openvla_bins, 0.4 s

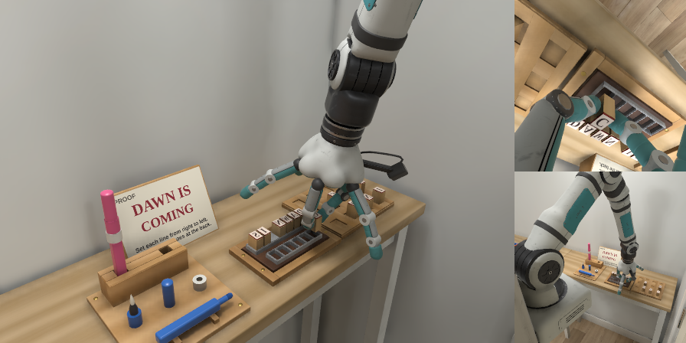R 93 75 669, -18 83 52, -88 10 -46, 80, tips 0 -13 146, 110 -36 130, 7 12 147, -69 95 130, -112 -36 129. Base. Camera 420, 1 -89 -45

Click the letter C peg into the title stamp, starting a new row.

128 135 132 128 128 128 105 128 128 128 128 128 128 128 128 128 128 128 128 128 128 128 128 128 128
